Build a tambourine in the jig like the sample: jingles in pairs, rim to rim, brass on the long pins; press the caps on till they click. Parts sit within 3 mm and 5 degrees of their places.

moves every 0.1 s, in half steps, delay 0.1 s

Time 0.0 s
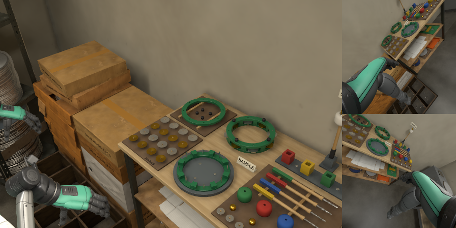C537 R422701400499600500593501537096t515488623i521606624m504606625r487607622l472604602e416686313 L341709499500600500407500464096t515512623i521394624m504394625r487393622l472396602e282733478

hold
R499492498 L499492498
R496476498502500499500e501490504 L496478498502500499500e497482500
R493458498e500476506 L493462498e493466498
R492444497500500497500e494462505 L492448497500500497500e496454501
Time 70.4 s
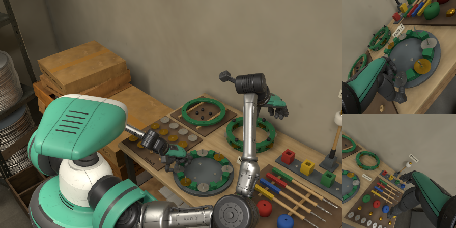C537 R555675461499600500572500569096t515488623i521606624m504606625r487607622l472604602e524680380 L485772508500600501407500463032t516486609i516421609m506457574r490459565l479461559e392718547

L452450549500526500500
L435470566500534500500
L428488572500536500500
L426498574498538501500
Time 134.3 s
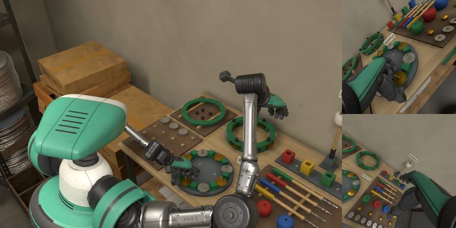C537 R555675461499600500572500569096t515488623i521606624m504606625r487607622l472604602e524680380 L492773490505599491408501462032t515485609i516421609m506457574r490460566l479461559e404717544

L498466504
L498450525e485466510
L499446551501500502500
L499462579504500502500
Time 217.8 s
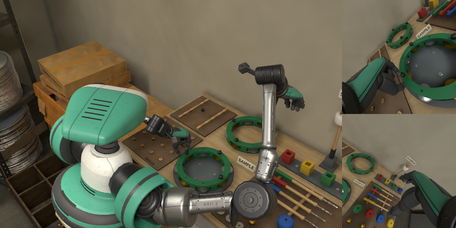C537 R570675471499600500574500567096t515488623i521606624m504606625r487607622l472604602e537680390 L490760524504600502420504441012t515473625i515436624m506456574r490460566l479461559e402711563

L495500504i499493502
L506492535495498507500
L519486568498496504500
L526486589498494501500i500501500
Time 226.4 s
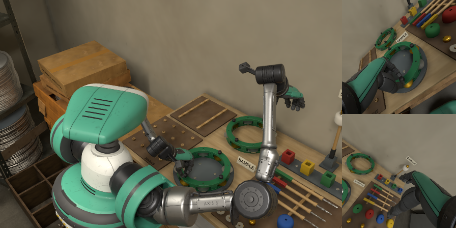C537 R570675471499600500574500567096t515488623i521606624m504606625r487607622l472604602e537680390 L492761491500600500419500441004t515467624i516441625m507456564r490458558l478459552e433711553

L500508500
L500508500
hold
hold
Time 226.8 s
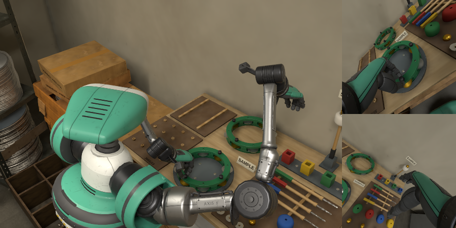C537 R570675471499600500574500567096t515488623i521606624m504606625r487607622l472604602e537680390 L492763491500600500419500441004t515467624i516441625m507456564r490458558l478459552e433712553

hold
Lt500496499i500503499
Lt500499500i500501500
Lt500501500i500499500
Lt500502500i500498500
Lt500502500i500498500
Lt500503500i499497500
Lt500504500i499495500m500501503r500500502l500501502
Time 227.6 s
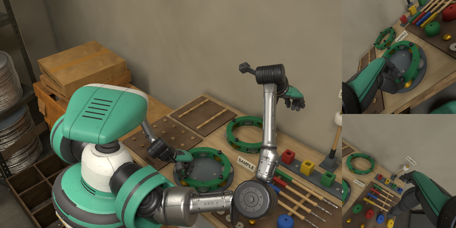C537 R570675471499600500574500567096t515488623i521606624m504606625r487607622l472604602e537680390 L492763491500600500419500441008t515470625i516438626m507456564r490458558l478459552e433712553

Lm500501505r500500504l500501504
Li500497500m500500504r500501503l500501503
Lm500500502
Lm500500502r500500502l500500502
Lm500500502r500500502
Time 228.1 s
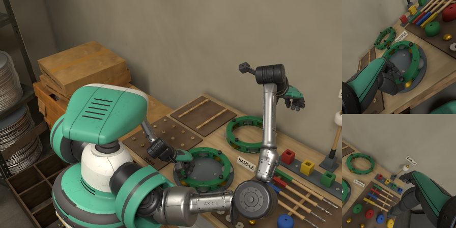C537 R570675471499600500574500567096t515488623i521606624m504606625r487607622l472604602e537680390 L492763491500600500419500441013t515473625i515433626m507457569r490459561l478460556e433712553

L500494500m500500502
L500486500m500500502r500500502l501500502
L495480497m500500502r500500502
L486480493m500500502r500500502
L480486488m500500502l500501501
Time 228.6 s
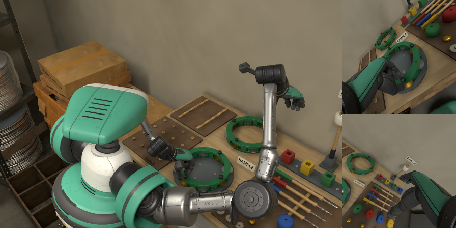C537 R570675471499600500574500567096t515488623i521606624m504606625r487607622l472604602e537680390 L492761491500600500419500441014t515473625i515433626m507457571r490459564l478460558e433712553

L474494485m499500502r500501501
L477498488
L489500493
L496500498
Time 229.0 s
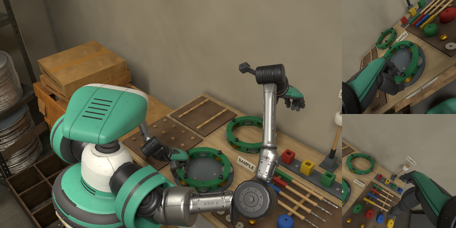C537 R570675471499600500574500567096t515488623i521606624m504606625r487607622l472604602e537680390 L487759489500600500419500441013t515473625i515433626m506457574r490460566l478461559e433712553

hold
hold
L502502499
L503508500
L501514502e498500501
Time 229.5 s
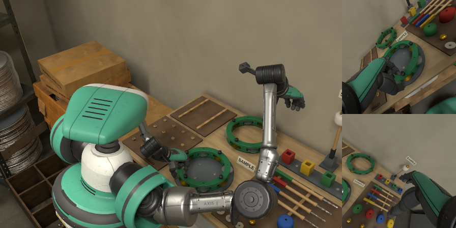C537 R570675471499600500574500567096t515488623i521606624m504606625r487607622l472604602e537680390 L487759488500600500419500441013t515473625i515433626m506457574r490460566l478461559e433712553

L497522503e497502503
L496530501
L494536502i499497501
hold
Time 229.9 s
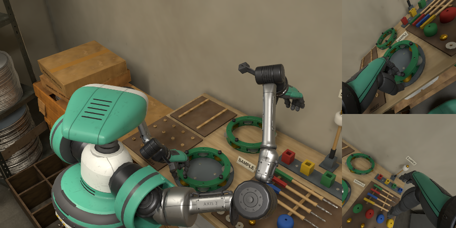C537 R570675471499600500574500567096t515488623i521606624m504606625r487607622l472604602e537680390 L487760489502600501420502441012t515473625i516436624m506457574r490460566l478461559e433712553

L493534501i499494502
Li499493503
Li499492503
L494530500
L494514500i498490504
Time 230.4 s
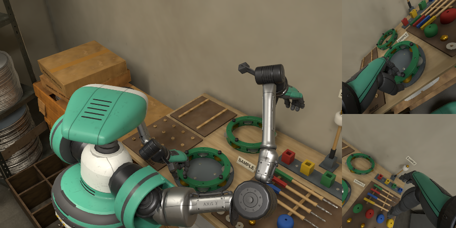C537 R570675471499600500574500567096t515488623i521606624m504606625r487607622l472604602e537680390 L487760489504600501420504441011t515473625i516437623m506457574r490460566l478461559e433712553

L494494502i498490504
L495462515i498490503e488474510
L493432532e470436520
L486428557i500503499e435436535
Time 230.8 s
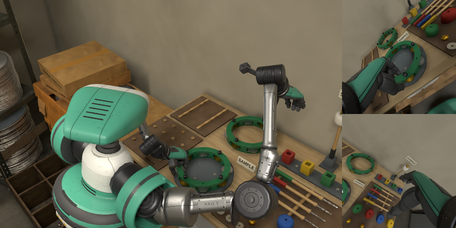C537 R571676471499600500574501567096t515488623i521606624m504606625r487607622l472604602e537680390 L486755491500600501419501441016t515473625i514427628m506457574r490460566l478461559e432710554

L478448582i501506498e399462544
L473472601e376488540
L473482607e368494531
L473486607e371508518
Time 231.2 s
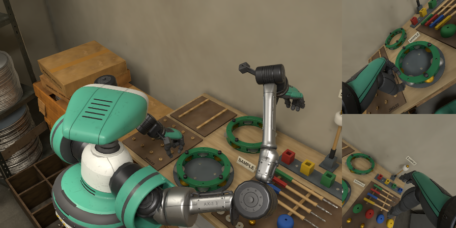C537 R570675471499600500574500567096t515488623i521606624m504606625r487607622l472604602e537680390 L482746505500600500419500441014t515474625i515433626m506457574r490460566l478461559e413701561

L472488606
L472488603
L475488597
L481490577
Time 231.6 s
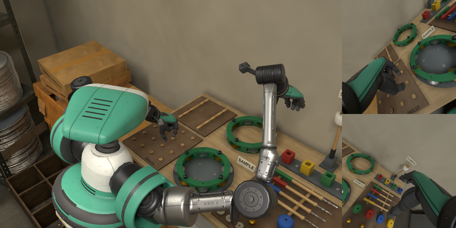C537 R570675471499600500574500567096t515488623i521606624m504606625r487607622l472604602e537680390 L477743529500600500419500441014t515474625i515433626m506457574r490460566l478461559e388702563

L487494553
L494496526
hold
L500500500
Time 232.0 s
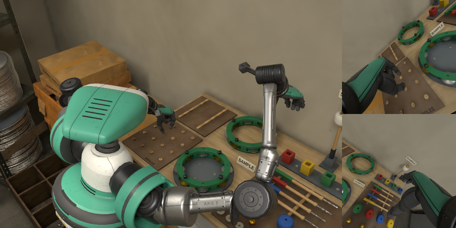C537 R570675471499600500574500567096t515488623i521606624m504606625r487607622l472604602e537680390 L474742539500600500419500441014t515474625i515433626m506457574r490460566l478461559e377703561

hold
hold
hold
hold
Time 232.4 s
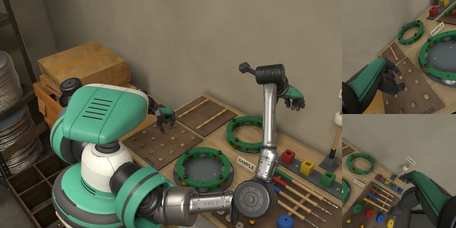C537 R570675471499600500574500567096t515488623i521606624m504606625r487607622l472604602e537680390 L474742539500600500419500441014t515474625i515433626m506457574r490460566l478461559e377703561

hold
hold
hold
hold
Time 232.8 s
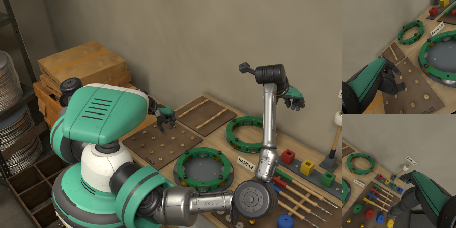C537 R570675471499600500574500567096t515488623i521606624m504606625r487607622l472604602e537680390 L474742539500600500419500441014t515474625i515433626m506457574r490460566l478461559e377703561

done
